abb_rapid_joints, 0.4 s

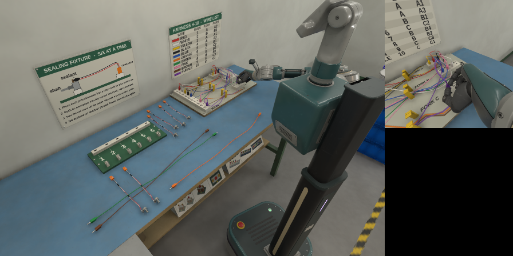R joints 60 52 -76 100 22 -43 121, 665 -146 873, 42 58 -70, 82 -57 3, 0, tips 20 36 106, 18 56 108, 7 45 62, -10 44 56, -23 42 51. Torso joints 650. Base. Camera -376 672 1608, 68 -34 -65, -45 -89 -1
MoveAbsJ [60.1,52.3,-76.2,99.6,21.6,-43.4,120.9], vmax, fine, tool0;
g_MoveTo 0.2;
Set_thumb [19.5,35.5,106.0];
Set_index [18.5,56.0,108.2];
Set_middle [6.8,45.3,62.4];
Set_ring [-10.2,43.6,55.6];
Set_little [-22.6,42.4,50.6];
Set_torso [649.6];
Set_base [0.0,0.0,0.0];

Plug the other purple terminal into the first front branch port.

MoveAbsJ [60.2,52.3,-76.3,99.3,21.8,-43.2,120.7], vmax, fine, tool0;
g_MoveTo 0.4;
Set_thumb [20.3,45.9,100.0];
Set_index [20.3,46.1,102.2];
Set_middle [6.8,45.3,62.5];
Set_ring [-9.9,43.3,54.6];
Set_little [-22.3,42.4,50.7];
